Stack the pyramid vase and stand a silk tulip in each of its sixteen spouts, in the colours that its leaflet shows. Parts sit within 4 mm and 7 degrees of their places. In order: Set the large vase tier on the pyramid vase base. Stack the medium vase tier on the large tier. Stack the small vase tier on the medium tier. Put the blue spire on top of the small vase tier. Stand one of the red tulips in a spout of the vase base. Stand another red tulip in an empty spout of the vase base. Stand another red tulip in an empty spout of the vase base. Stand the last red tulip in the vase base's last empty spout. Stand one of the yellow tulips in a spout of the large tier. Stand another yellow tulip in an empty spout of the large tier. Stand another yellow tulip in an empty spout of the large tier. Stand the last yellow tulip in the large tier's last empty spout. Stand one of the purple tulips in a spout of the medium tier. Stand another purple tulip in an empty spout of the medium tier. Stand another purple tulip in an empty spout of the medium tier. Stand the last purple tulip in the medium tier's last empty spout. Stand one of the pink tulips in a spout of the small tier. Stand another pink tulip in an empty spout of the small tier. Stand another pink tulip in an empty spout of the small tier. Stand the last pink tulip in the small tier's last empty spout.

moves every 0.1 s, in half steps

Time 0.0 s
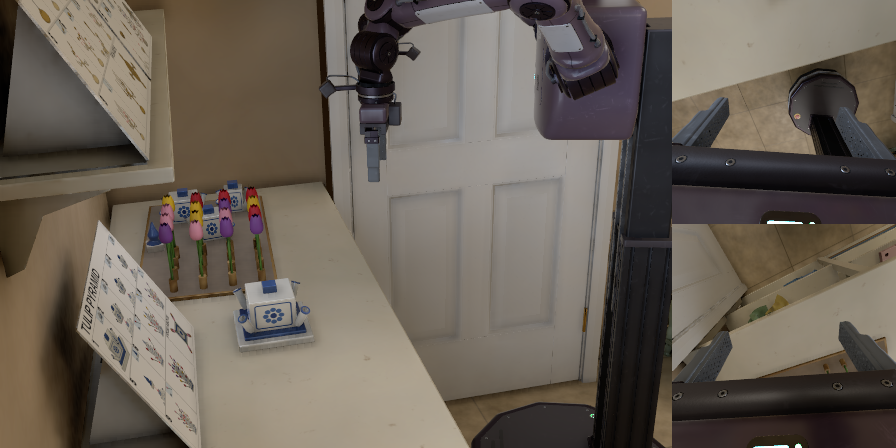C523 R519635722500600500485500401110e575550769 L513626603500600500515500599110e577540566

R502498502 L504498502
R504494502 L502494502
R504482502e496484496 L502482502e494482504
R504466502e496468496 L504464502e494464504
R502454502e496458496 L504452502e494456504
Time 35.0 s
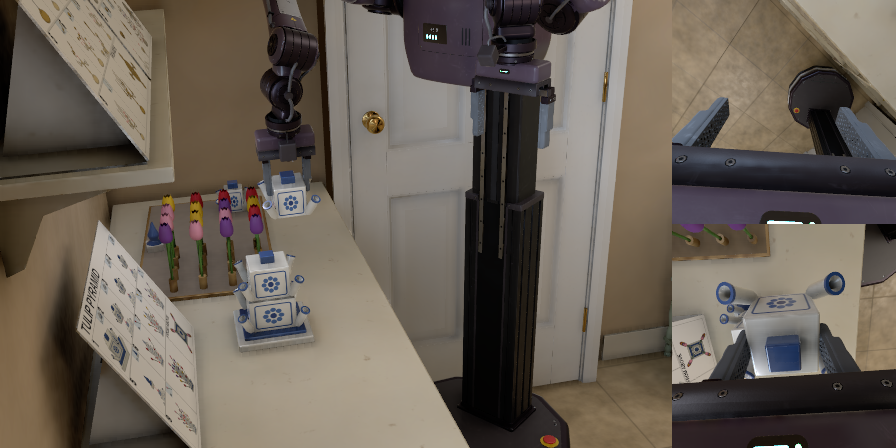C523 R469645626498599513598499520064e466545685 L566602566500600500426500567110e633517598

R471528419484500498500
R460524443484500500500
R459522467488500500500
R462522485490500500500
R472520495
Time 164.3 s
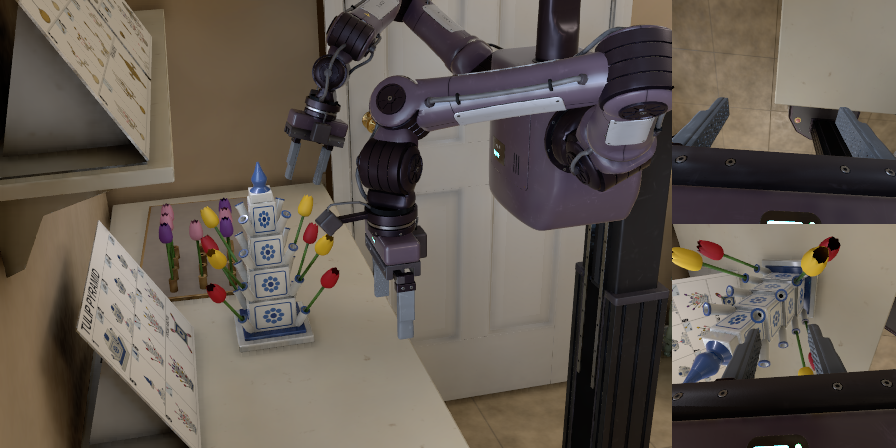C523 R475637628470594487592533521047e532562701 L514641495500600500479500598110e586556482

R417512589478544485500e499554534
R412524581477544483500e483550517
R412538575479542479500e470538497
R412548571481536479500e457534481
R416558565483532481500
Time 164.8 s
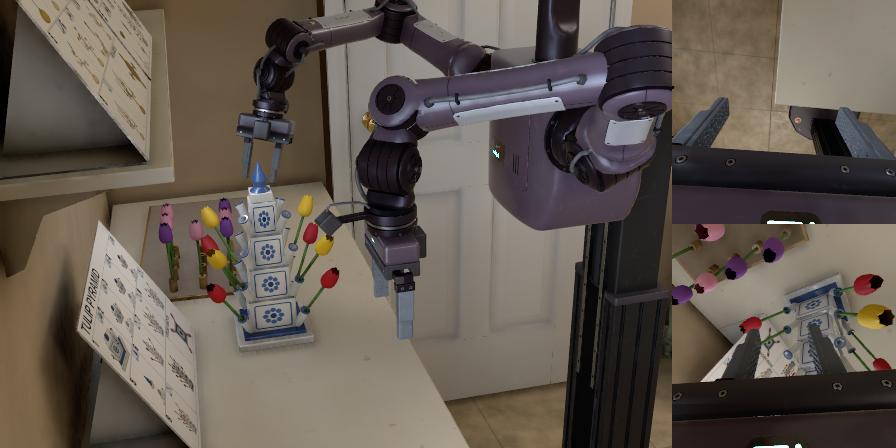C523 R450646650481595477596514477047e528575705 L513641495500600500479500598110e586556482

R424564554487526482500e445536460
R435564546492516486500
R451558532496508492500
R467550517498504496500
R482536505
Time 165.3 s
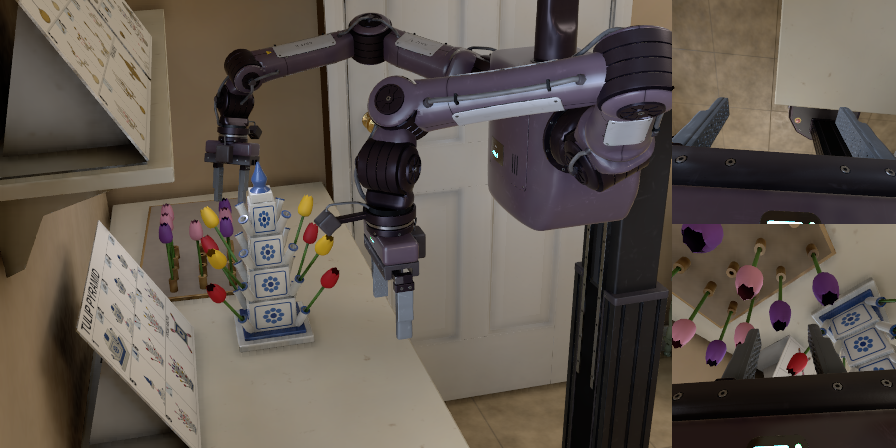C523 R434663662489595471593499463047e516583694 L513641495500600500479500598110e586556482

R494522498
R500510498
hold
hold
hold
hold
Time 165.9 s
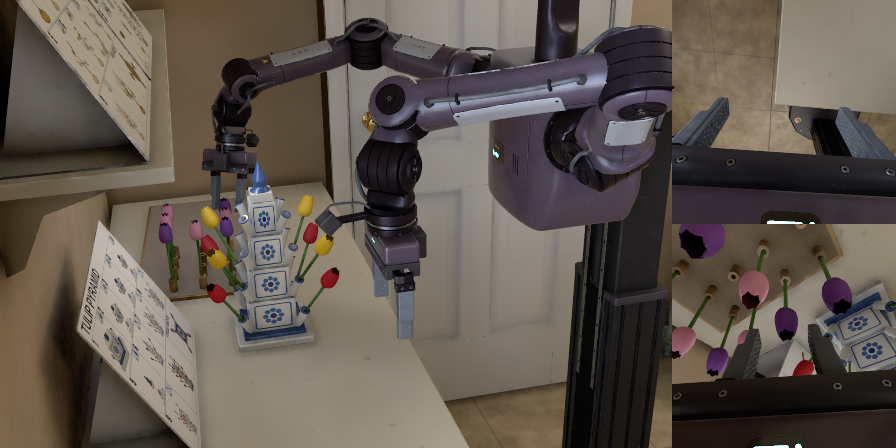C523 R432667662489595471593500463047e514585693 L513641495500600500479500598110e586556482

R504498496
hold
R504496498
hold
hold
hold
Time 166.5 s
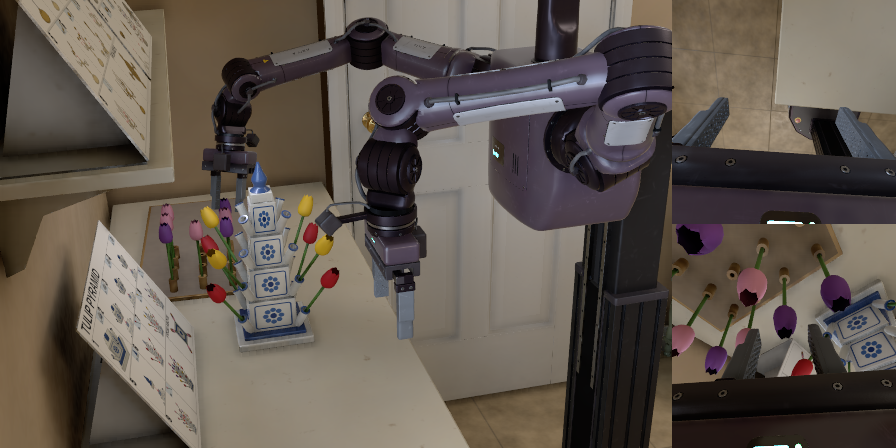C523 R432666661489595471593500463047e514585693 L513641495500600500479500598110e586556482

R502516494
R500532488
R498548484
R498554484500500500479
R500542488
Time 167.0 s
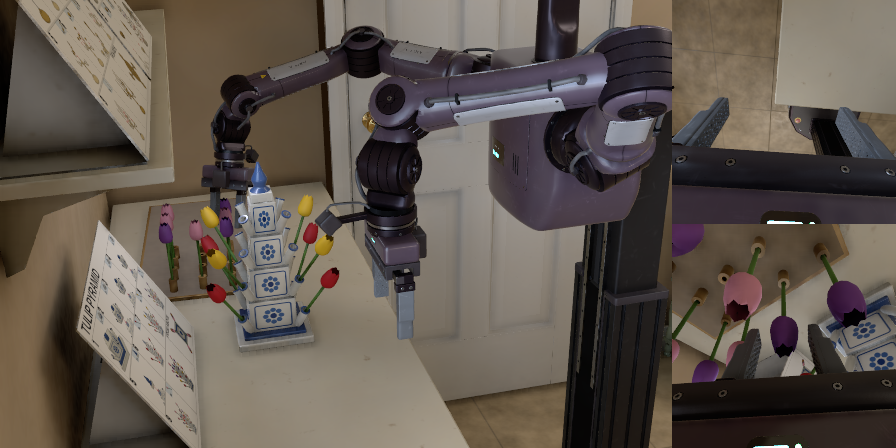C523 R431676658489595472593499463047e512589691 L513641495500600500479500598110e586556482

R500520492
R502506496
hold
hold
hold
hold
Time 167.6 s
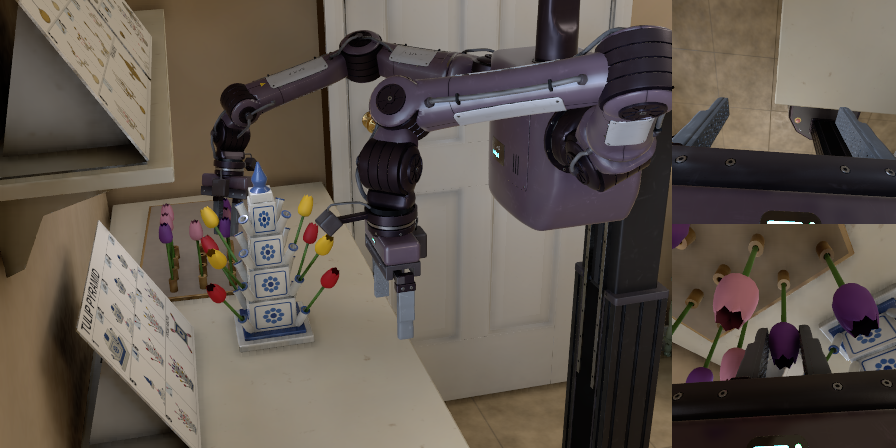C523 R431679657489595471593500463029e511591690 L513641495500600500479500598110e586556482

hold
R504484502
R504466502
R502442498
R506426494500498502500e504464494
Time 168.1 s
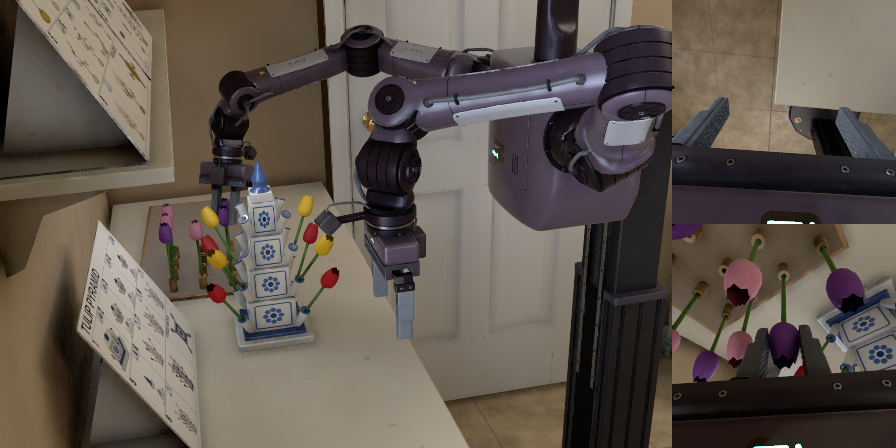C523 R431670657489595471593500463029e512588691 L513641495500600500479500598110e586556482

R517420475500482506500e508458498
R529420459498464510500e514462506
R551414452494448516500e527462521
R571408456493434520500
R585410469491428524500
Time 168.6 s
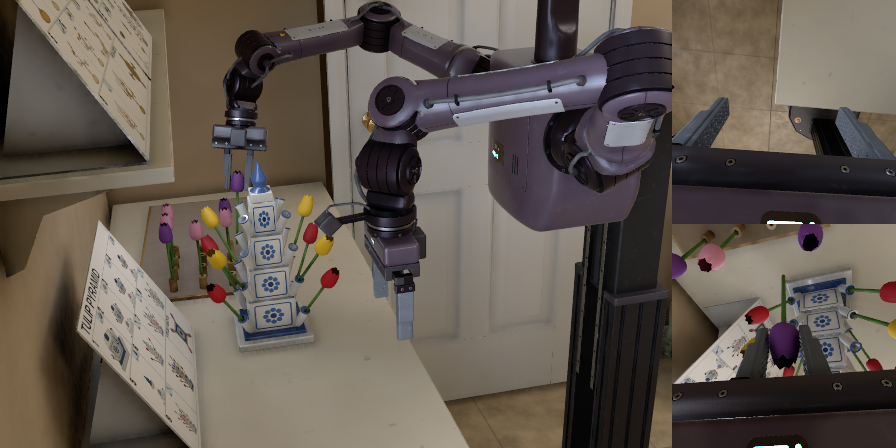C523 R443647646490592463599514507029e521577698 L513641495500600500479500598110e586556482

R593418481487428526500
R602432491485430528500
R604446495483432531500
R600462495483436533500
R592478491483442533500
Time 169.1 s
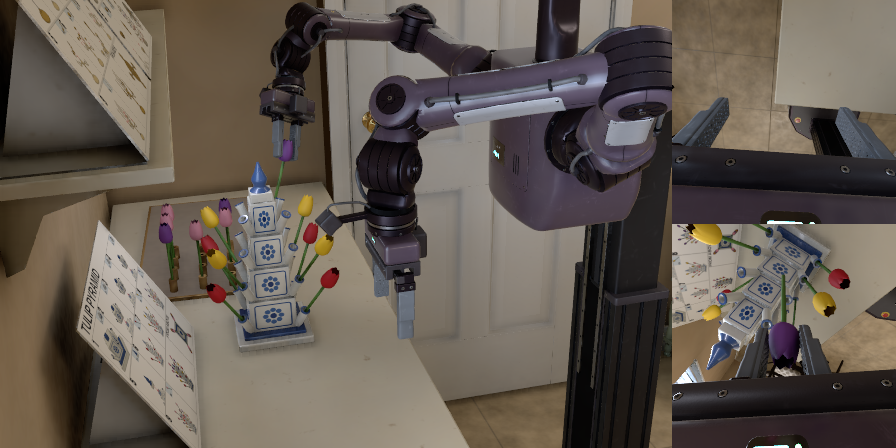C523 R470631643493583445567545559029e540582716 L513641495500600500479500598110e586556482

R572494490485454526500
R548504489489464520500
R526504491492478512500
R512502496496490506500
R506500498
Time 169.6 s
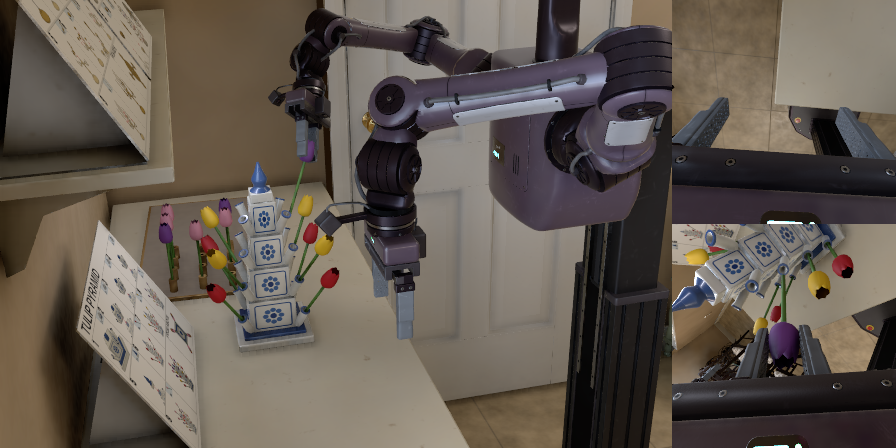C523 R479632641495578437545558568029e548591721 L513641495500600500479500598110e586556482

R504500500
hold
hold
hold
hold
R498510492
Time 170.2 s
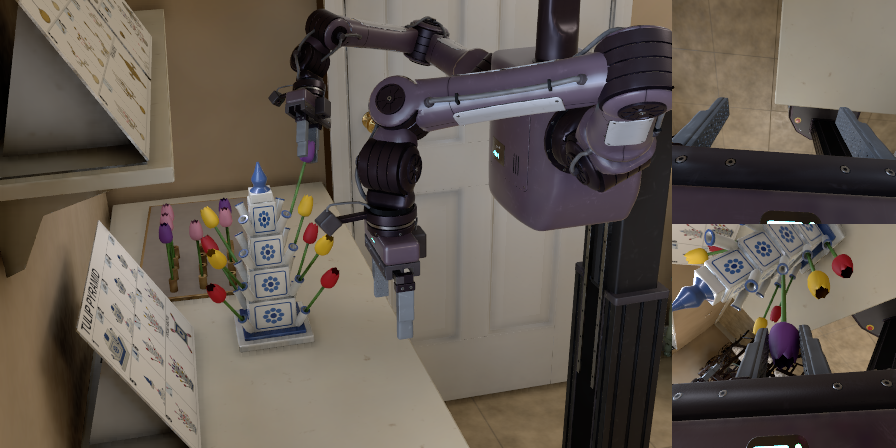C523 R479632641495577437545558568029e548591721 L513641495500600500479500598110e586556482

R492522486500500502500
R489528482
R491530482
R494530484
R494530484
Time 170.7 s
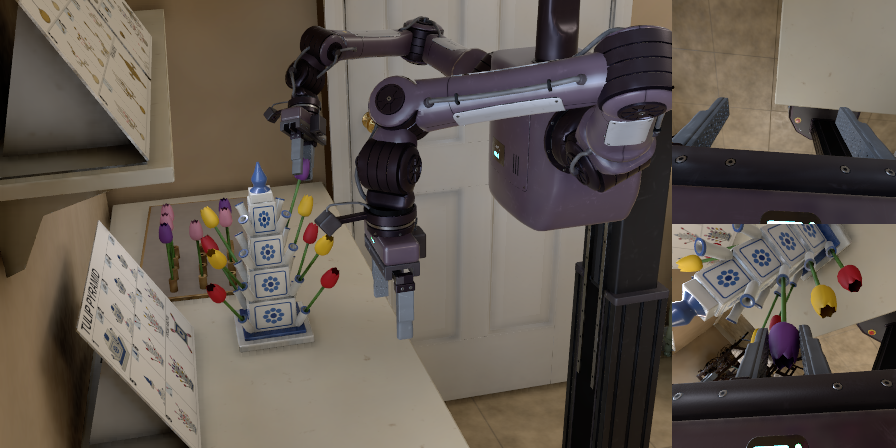C523 R476641636495578437544558568029e546590720 L513641495500600500479500598110e586556482

R494524488
R496514492
R500506496
hold
hold
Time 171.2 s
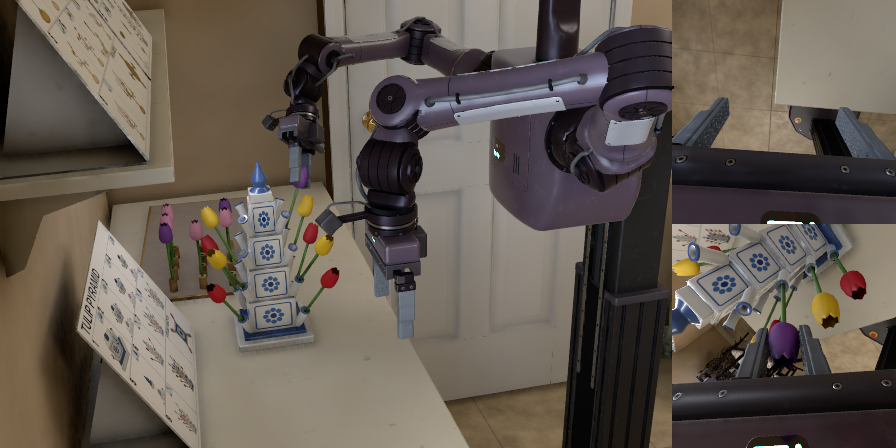C523 R475644635494577437544559568029e544590719 L513641495500600500479500598110e586556482

hold
R502502500500500500518
hold
hold
hold
hold
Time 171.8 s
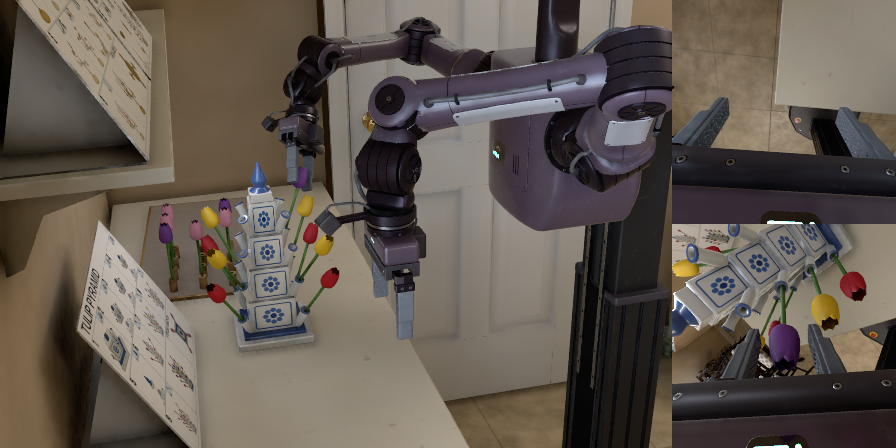C523 R475644635495577437544559568047e544590719 L513641495500600500479500598110e586556482

hold
R504494502
R504486510
R503476518
R503460532
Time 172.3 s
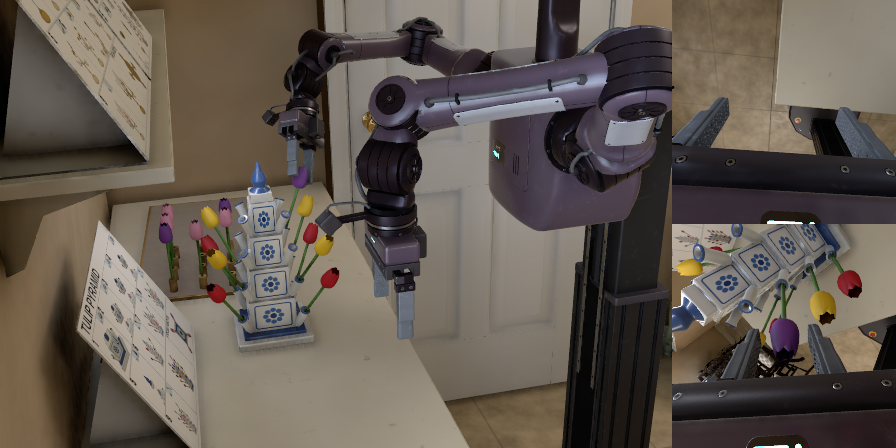C523 R475640638494577437544559568047e545590720 L513641495500600500479500598110e586556482

R501446542500498500500
R489448548500494506500
R474456551500486512500
R454464553501472524500
R440476558501460538500e475464483
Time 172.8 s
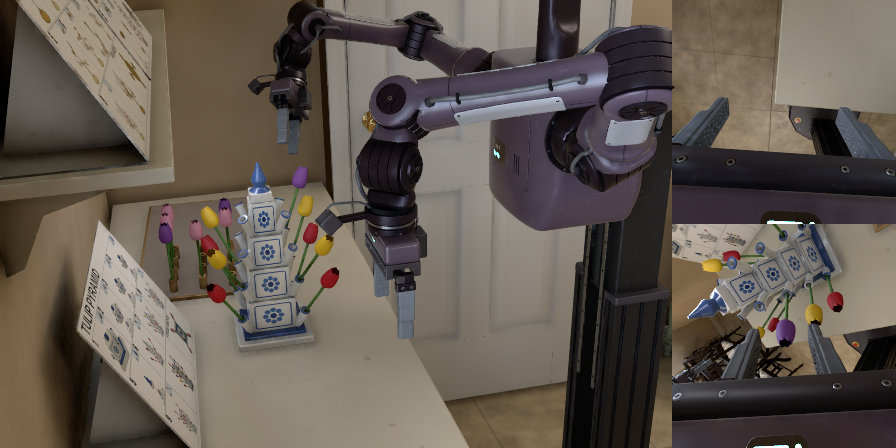C523 R467628652493576436524564573047e544588719 L513641495500600500479500598110e586556482

R438494558501454546500e477468483
R444506556502452552500e480480485
R456522549504452554500e484496490
R465536543506452556500e490512498
R473548535506454556500e496524504
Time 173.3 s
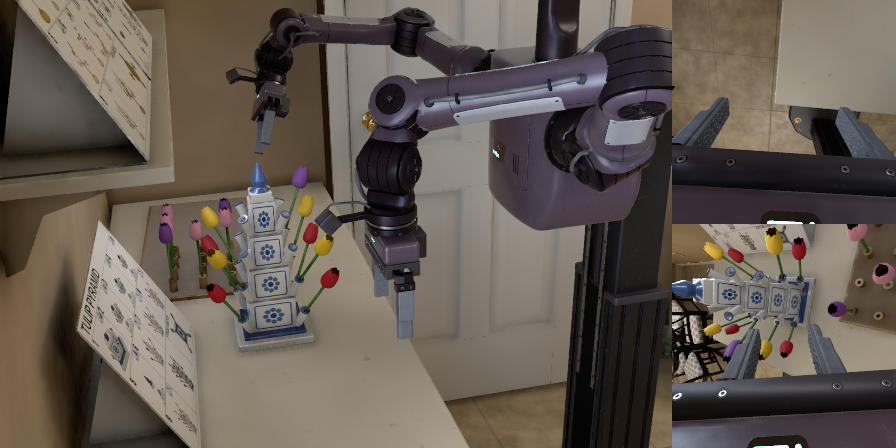C523 R453634666486573433458557571047e540584716 L513641495500600500479500598110e586556482

R481558527508454556500e502534510
R489568518510456558500e510536510
R494576512510458558500e518534513
R500580500512460554500e514536510
R504580490511466546500e510528508
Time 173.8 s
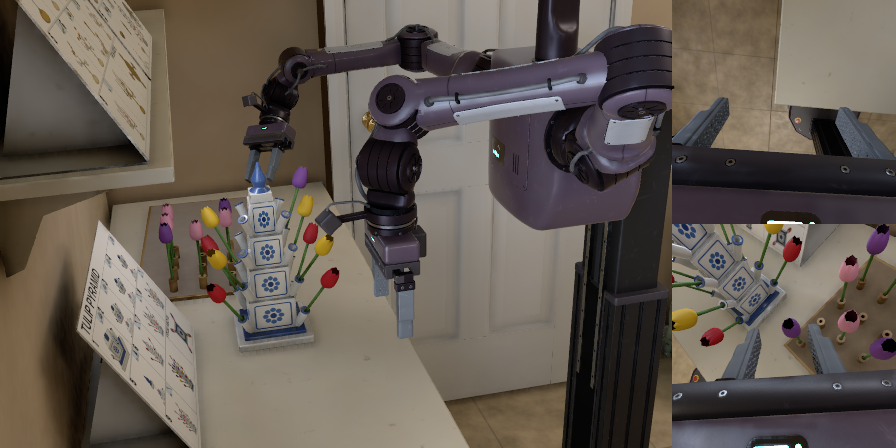C523 R450655670476570432413516547047e544594720 L513641496500600500479500598110e586556482

R501570482509474536500
R497554478505482526500
R499534482502492514500
R502516490502498504500
hold
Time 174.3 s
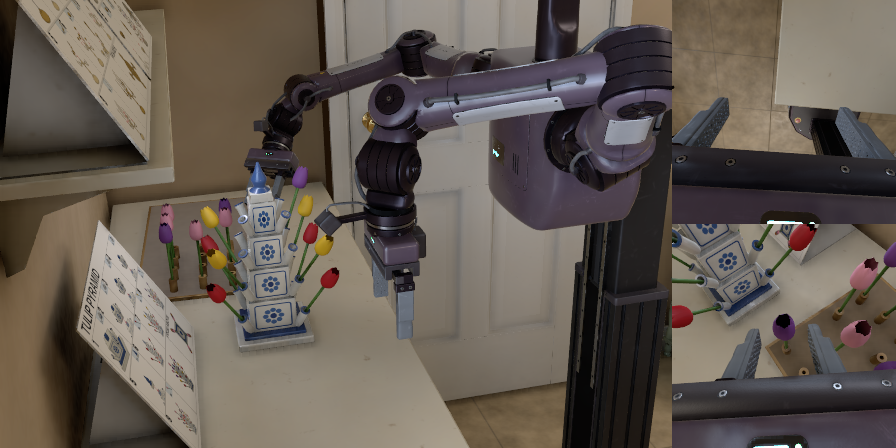C523 R450667666473569432407500537047e544597720 L513641495500600500479500598110e586556482

R502498498
hold
hold
R502512492498500502500
R499528482
R495542474
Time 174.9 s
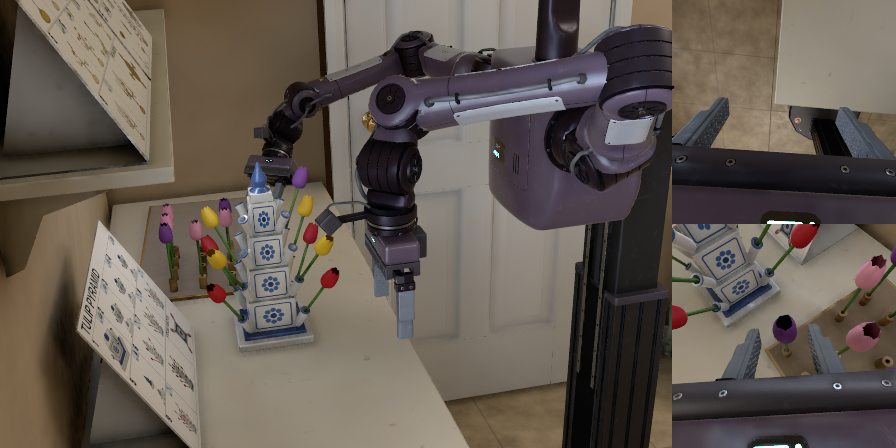C523 R449671663473568432407500537047e543597720 L513641495500600500479500598110e586556482

R491546470500500500479
R495536478
R498520488
R502506496
hold
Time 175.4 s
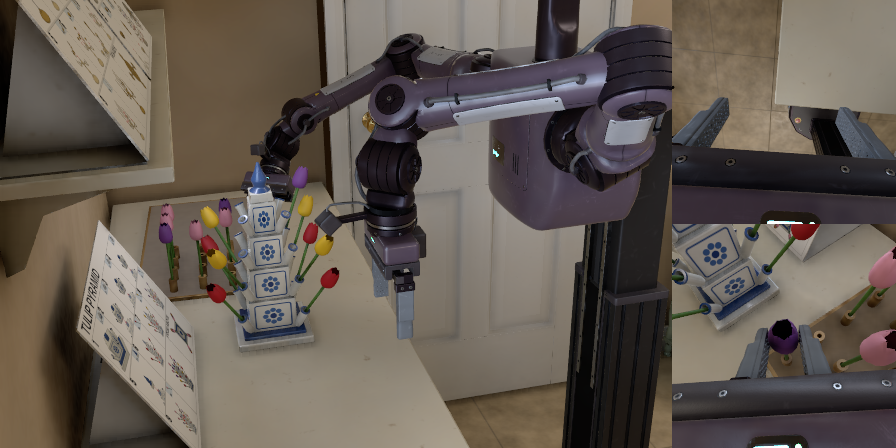C523 R447678659473568432407500537029e538598717 L513641495500600500479500598110e586556482

R504500500
hold
hold
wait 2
R502488500
R502472500
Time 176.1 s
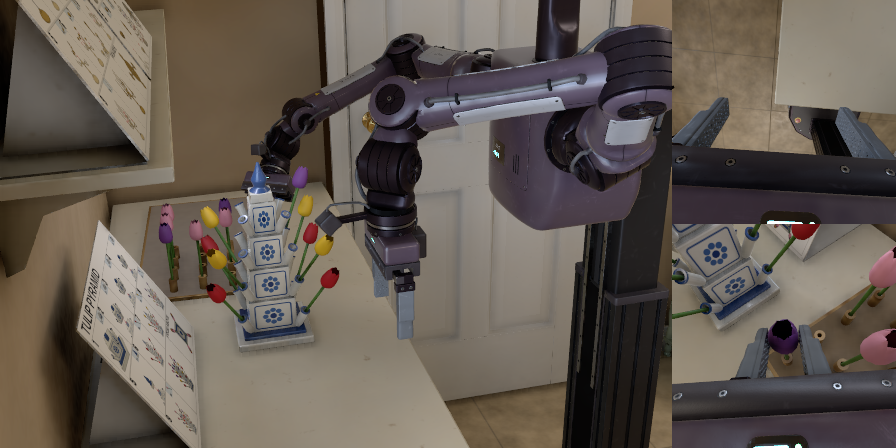C523 R447677659473568432407500537029e539598717 L513641495500600500479500598110e586556482

R502450498
R502436496
R492430488498502496500
R479432479496504490500
R463424463491508482500
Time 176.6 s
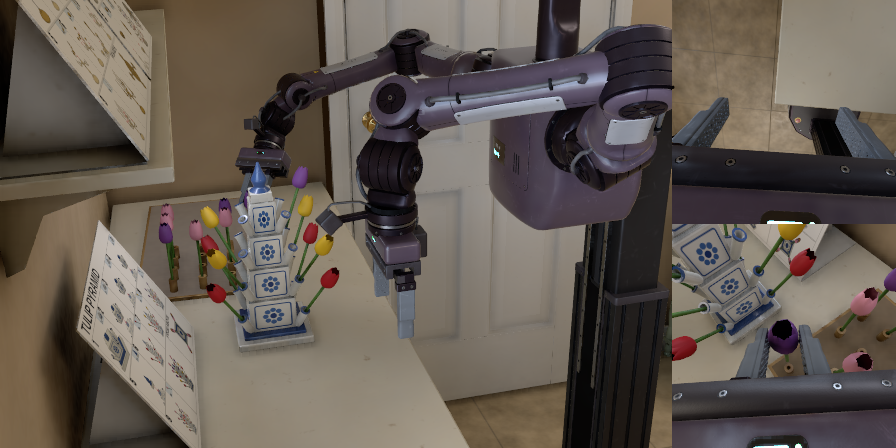C523 R445661657474567431408504539029e539595717 L514641495500600500479500598110e586556482

R450416450485510474500
R446416438481514467500
R446420430479516461500
R454428429479514461500
R462436431481512463500
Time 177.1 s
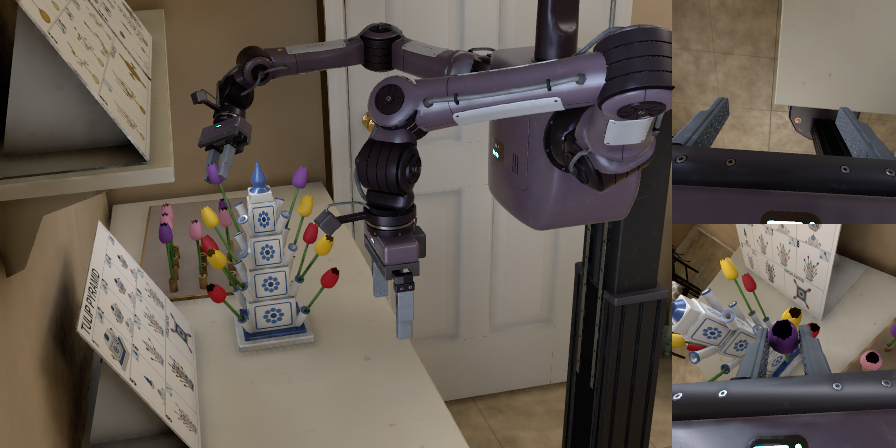C523 R430639640486561422421540546029e521589702 L513641495500600500479500598110e586556482

R474452445487508472500
R483464459491506482500
R491478474
R498488486
R502494496498500500500
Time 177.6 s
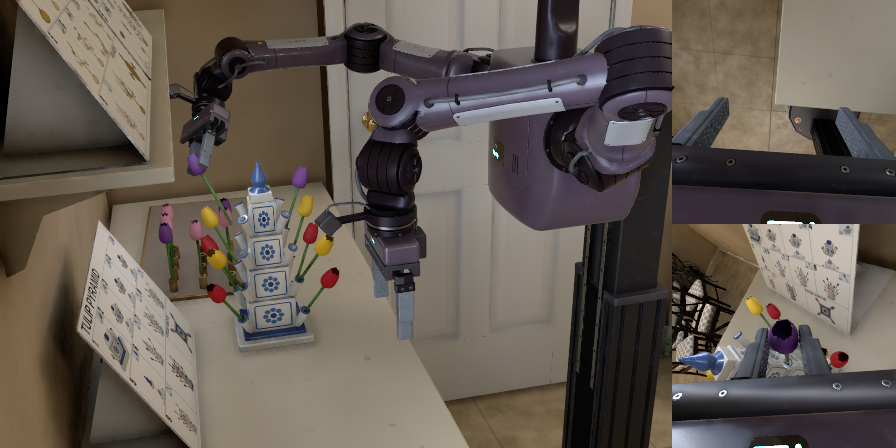C523 R425631630491557418430555546029e513587692 L513641495500600500479500598110e586556482

hold
hold
hold
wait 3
R504500502
hold
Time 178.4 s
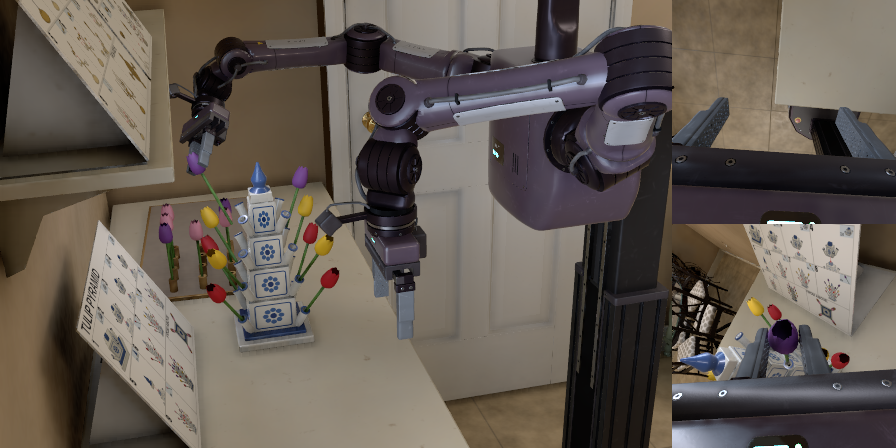C523 R425631630492556418430556545029e513587692 L513641495500600500479500598110e586556482

hold
hold
R512510496
R520522491502500502500
R522528489
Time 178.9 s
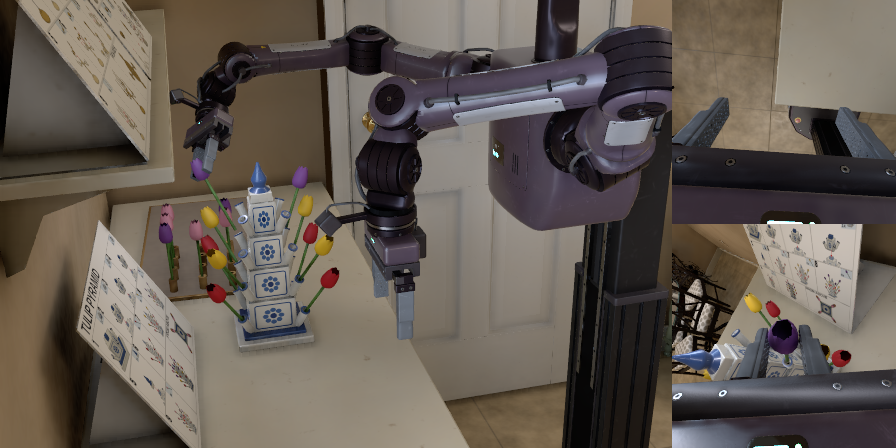C523 R427635629491557418430555546029e514588694 L513641495500600500479500598110e586556482

R520528489
R520530489
R518530489
R516522492
R512514496
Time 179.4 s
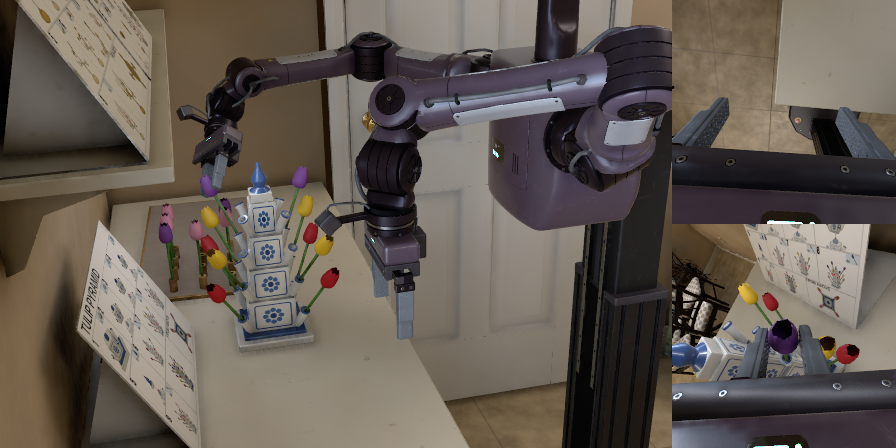C523 R431642626491557418430555546029e516593698 L513641495500600500479500598110e586556482

R508506498
hold
R504500498
hold
R504500498500500500518
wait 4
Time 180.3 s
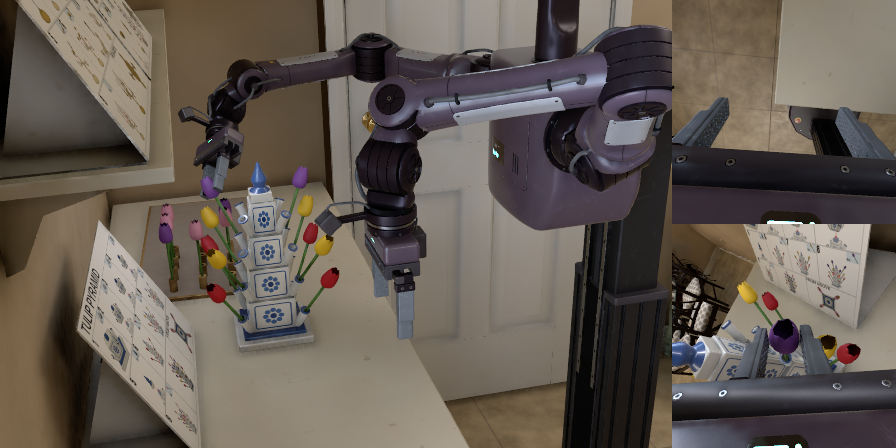C523 R431643626491557418430555546039e517594698 L513641495500600500479500598110e586556482

hold
R504496502
R504490512
R505482524
R505474536
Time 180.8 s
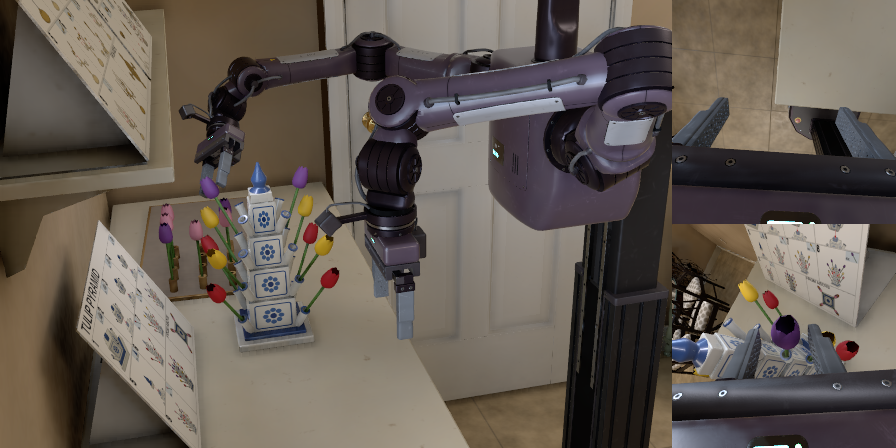C523 R432641628491557418430555546047e517593699 L513641495500600500479500598110e586556482

R503468544
R483466543500506508500
R461470539503514520500
R442472550505524534500
R432476562505534544500
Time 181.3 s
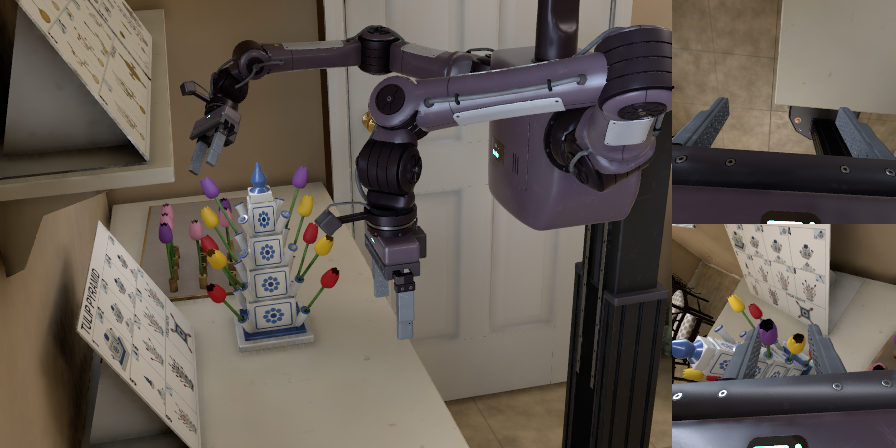C523 R423633641474556421428543554047e522591704 L513641495500600500479500598110e586556482

R440490572505540548500
R458504575508544552500
R480522573508546552500
R500536570508544552500
R520548563505542548500
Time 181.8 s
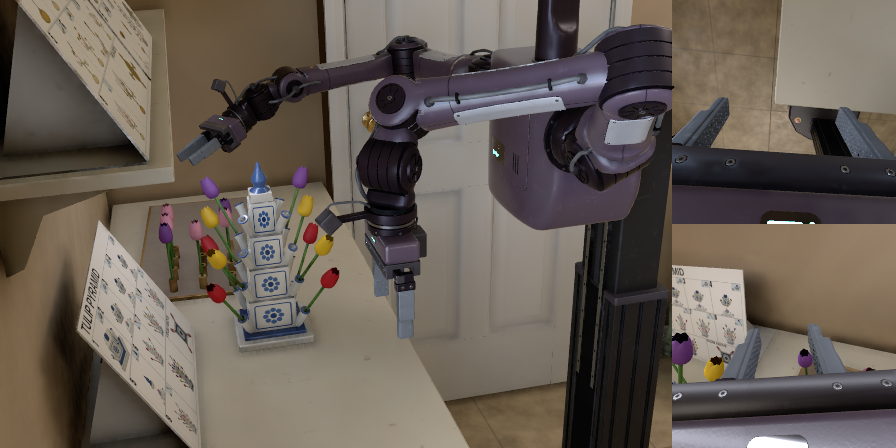C523 R413637661424536446444506583047e540601718 L513641496500600500479500598110e586556482

R536556555503540540500
R546562549503536534500
R551564542503532530500
R559568540503528528500
R567572538501526524500
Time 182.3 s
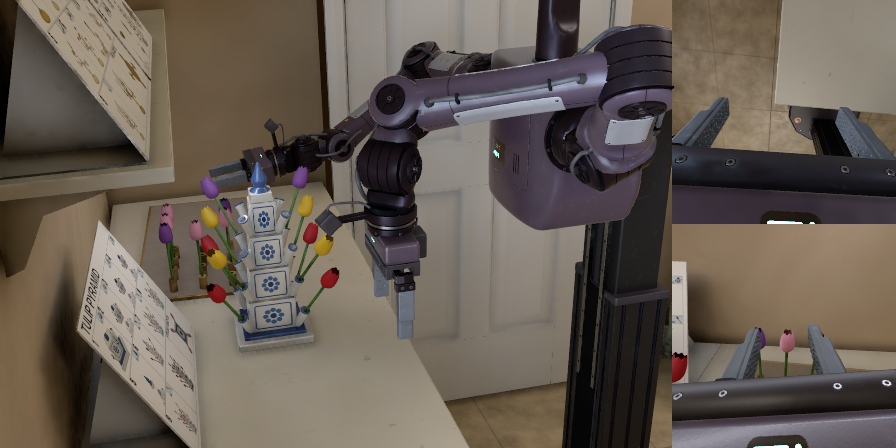C523 R425654675404510475474490596047e549605722 L513641495500600500479500598110e586556482

R573574538499524520500
R577576538499520518500e467538481
R573572532496512510500
R563562526494502500500
R549548523492498496500
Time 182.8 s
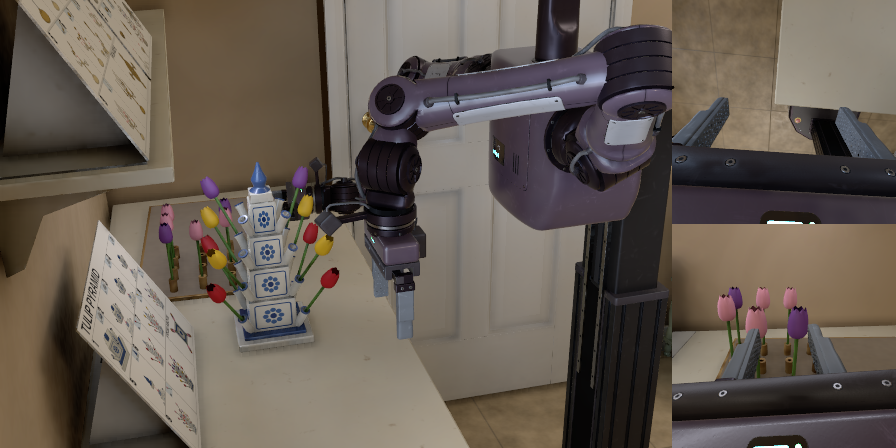C523 R444673684401499489489491599047e545613719 L513641495500600500479500598110e586556482

R533530519492496496500
R508514516492496496500
R484500512492496496500
R468492507492498496500
R462490503
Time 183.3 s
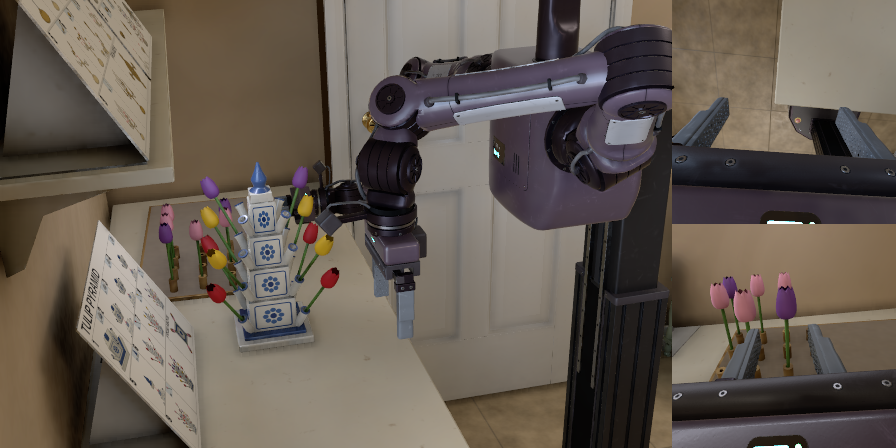C523 R444677689401502486486499599047e545613720 L513641495500600500479500598110e586556482

R472492499498498498500
R484494496
hold
hold
R502498500
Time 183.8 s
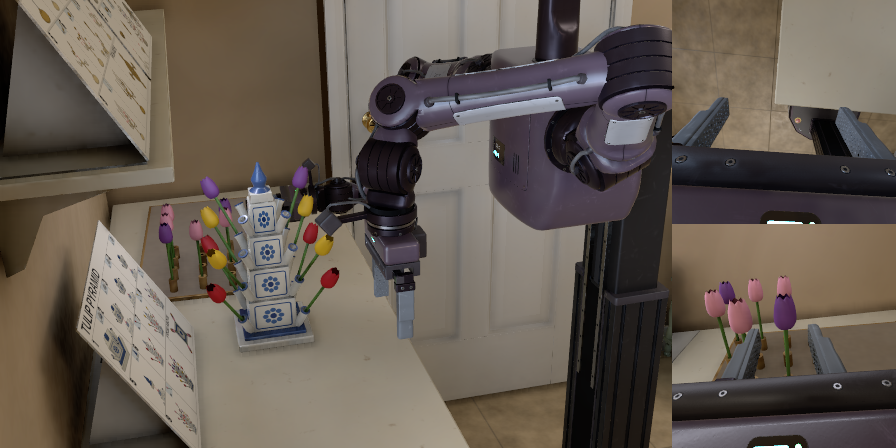C523 R439676689401503485485500599047e545613719 L513641495500600500479500598110e586556482

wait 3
R502498498
hold
R502498498
hold
hold
R486496496500502500500
R468496495500502502500
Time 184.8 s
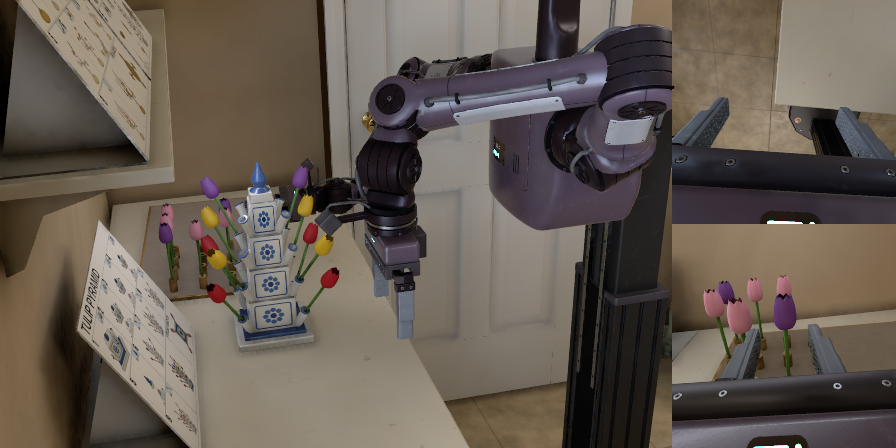C523 R438676688401503486486500599047e544613719 L513641495500600500479500598110e586556482

R452496493
R446500492500500500479
R460498493
R480498495
R494498498
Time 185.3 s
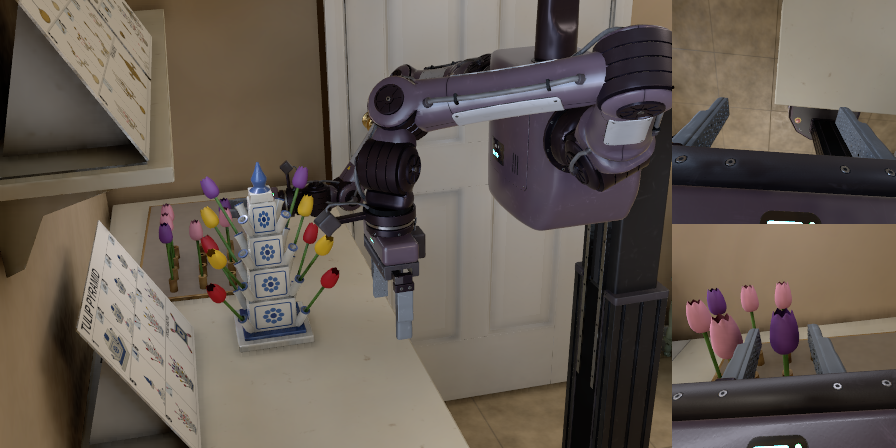C523 R426676686401502486486500599041e538616715 L513641495500600500479500598110e586556482

hold
hold
hold
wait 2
R504484500
R504468500
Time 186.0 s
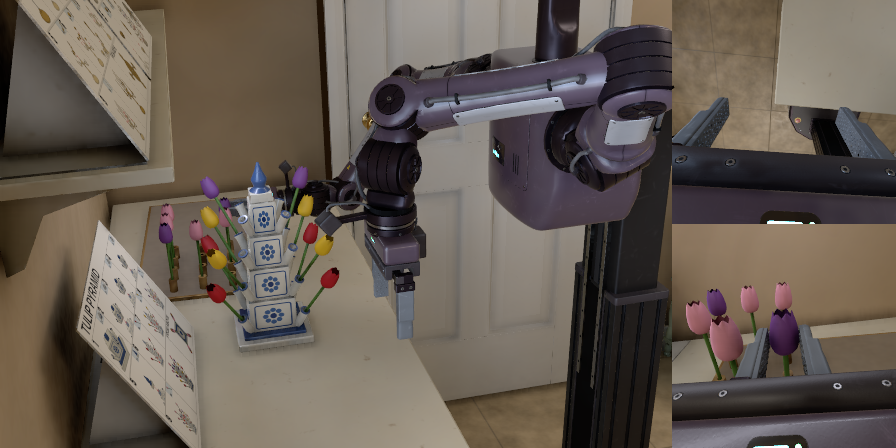C523 R426675687401502486486500599029e538616715 L513641495500600500479500598110e586556482

R502448498
R500430496
R488418488502500502500
R475412481502500504500
R465406469502500506500
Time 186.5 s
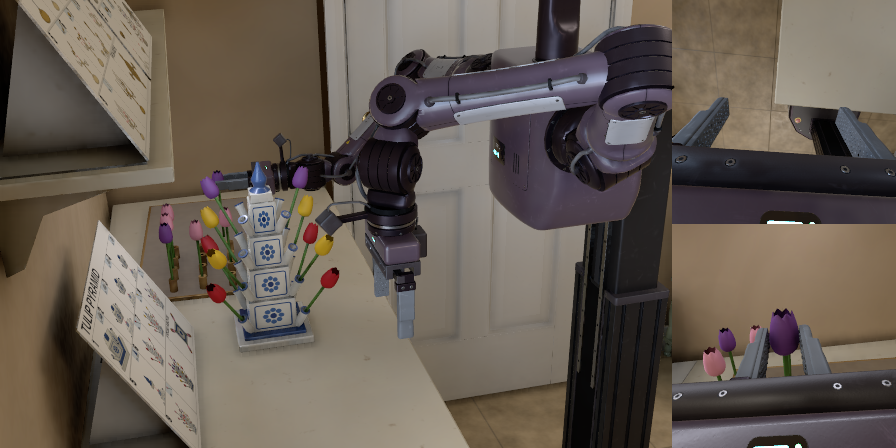C523 R423656685401501486486499599029e544608720 L513641495500600500479500598110e586556482

R461400457500500508500e486482496
R460398447502500508500
R464398439502500510500
R474408437502500508500
R480420439502498508500
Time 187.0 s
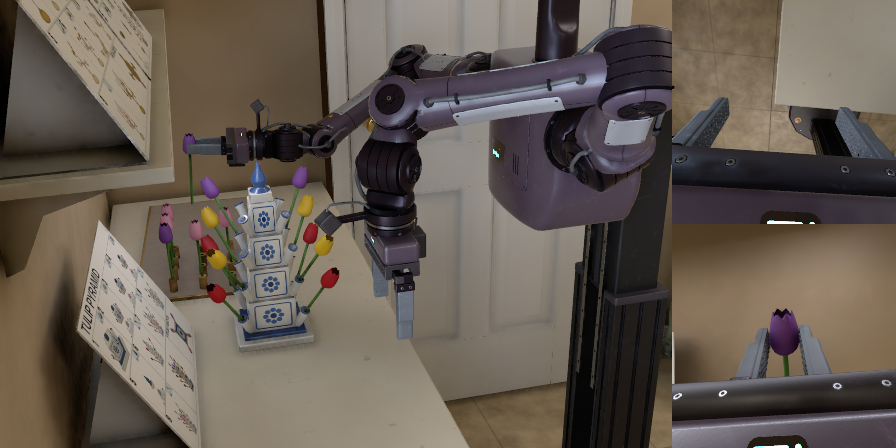C523 R412630670401493486487496599029e540605718 L513641495500600500479500598110e586556482

R486436448
R493454460500500506500
R497472476
R500484486
hold
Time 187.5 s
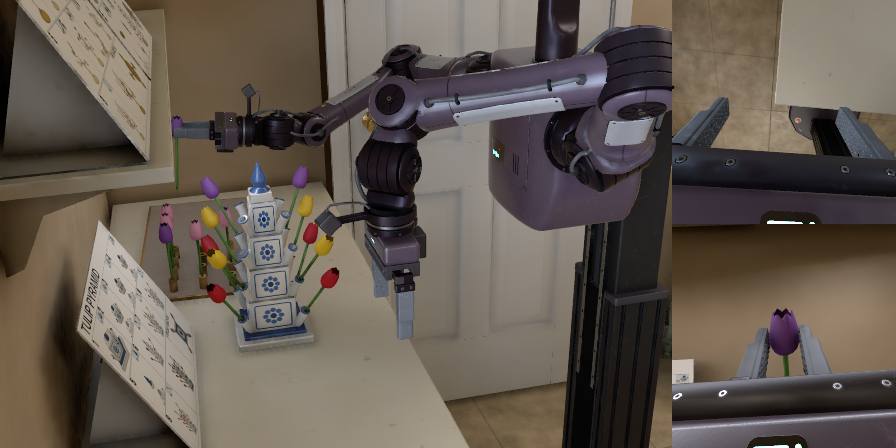C523 R409619660402489486486495599029e536604716 L513641495500600500479500598110e586556482

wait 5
R504500502
hold
R502498500
hold
hold
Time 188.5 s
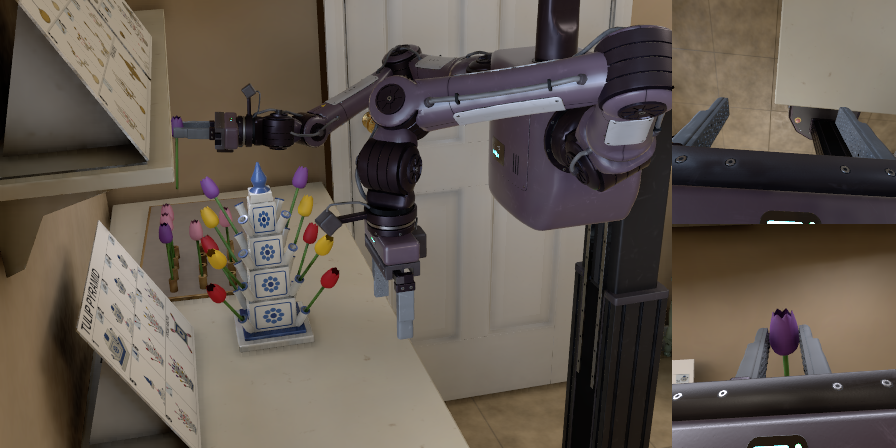C523 R409619661402489486486495599029e536604716 L513641495500600500479500598110e586556482

B497495505
B492486513
B487475522
B482465530
B478457537
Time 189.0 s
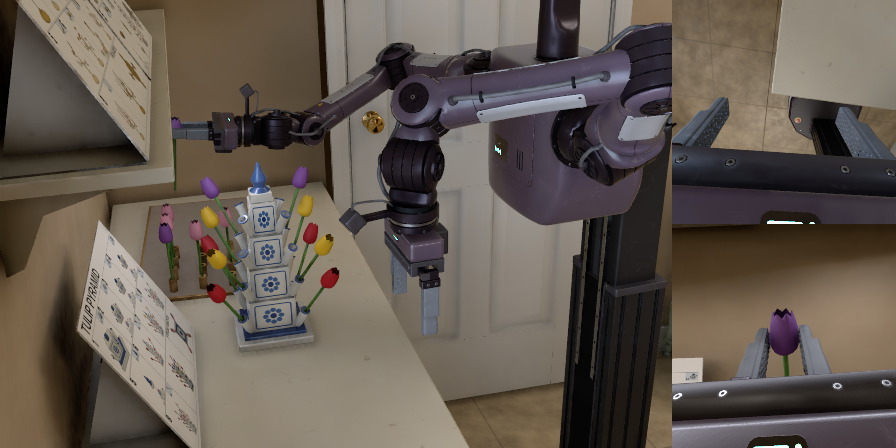C523 R409618658403489480480495598029e532604722 L523641500500600501473500596110e597556492

B474451542
B472447546
B472444549
B472443551
B472444550
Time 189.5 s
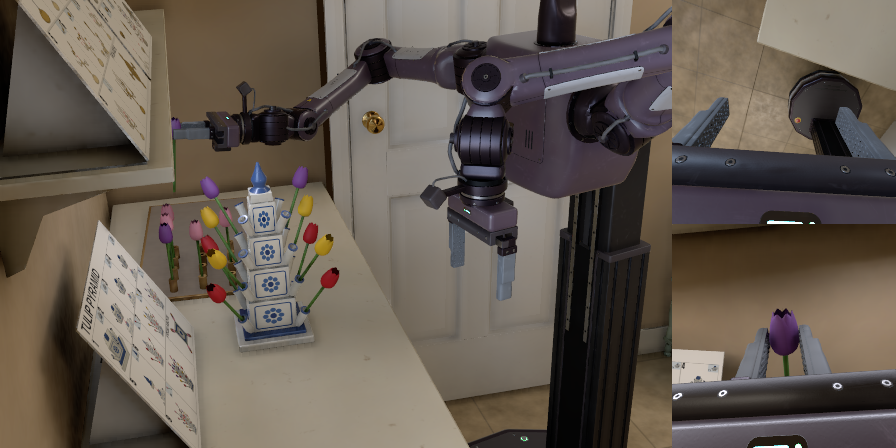C523 R409619655408489462463495593029e518604740 L550641520500600500456500590110e623556525

B473447546
B476452542
B479458537
B482467530
R504498494 B487476521
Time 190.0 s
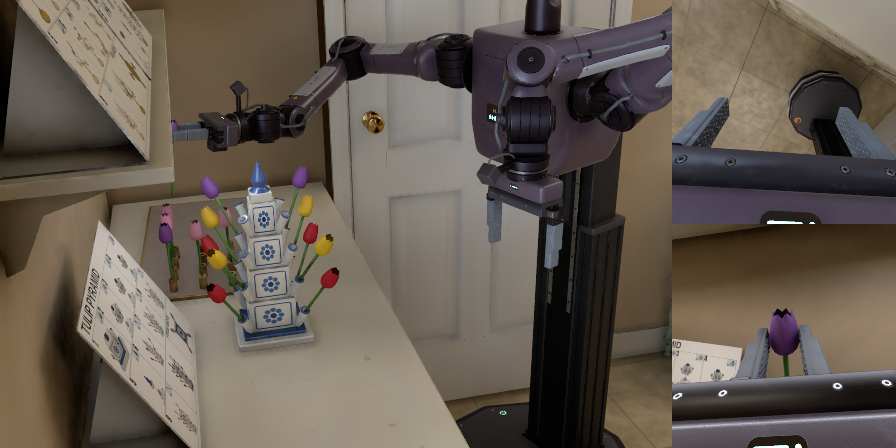C523 R408619653415489449449495586029e504604752 L568641541500600500443500582110e640556556

B493486512
hold
hold
hold
hold
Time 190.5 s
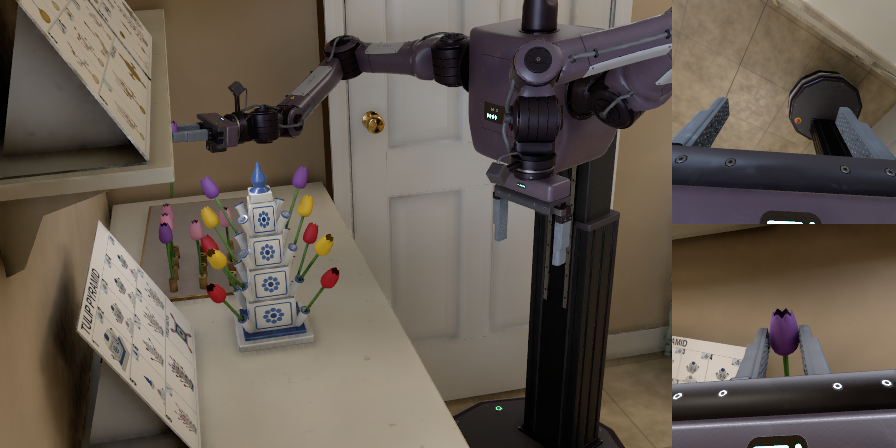C523 R408619651416490447447495585029e502604754 L571641543500600500441500581110e642556561

hold
hold
hold
hold
hold
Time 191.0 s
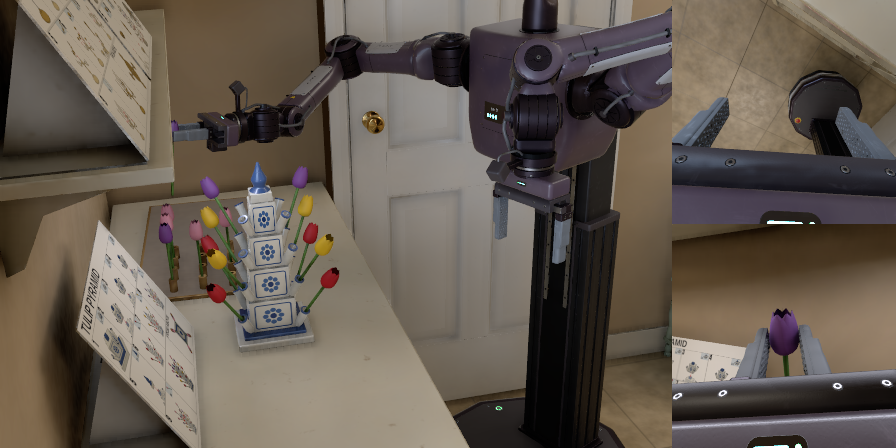C523 R408619652416489447447495585029e502604754 L571641544500600500441500581110e643556561

hold
R504490492
R503480482
R505470460500500498500
R508466438
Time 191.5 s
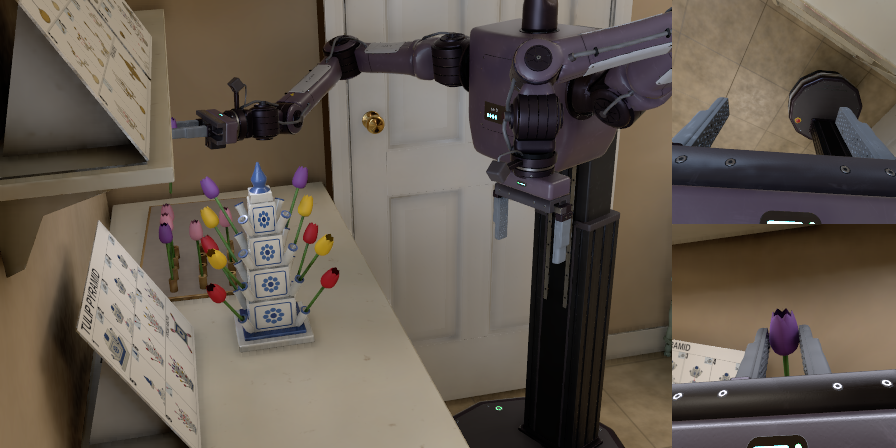C523 R408615647416490447447496585029e500604752 L571641544500600500441500581110e643556561

R511460414498500498500
R515456395498500496500
R521456387500502496500
R529460389502504496500e465490407
R537466391506510494500e473488399
